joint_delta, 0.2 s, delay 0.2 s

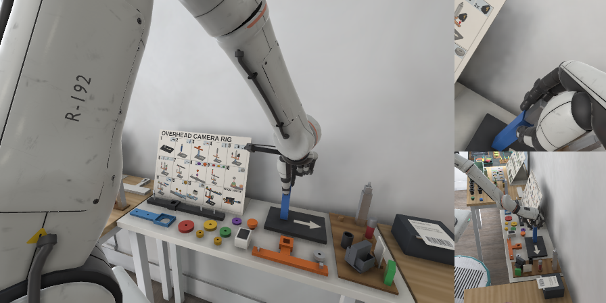R joints 5 15 119 91 21 -117, 686 37 155, 22 7 -97, 92 30 24, 27, tips 22 42 177, 34 90 179, 9 90 178, -15 61 79, -31 60 72. Torso joints 472. Camera 74 -211 481, 72 62 -31, 65 -76 1

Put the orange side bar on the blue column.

R506460475282524703526t500488500i500514499m500513500r500497511l501497508
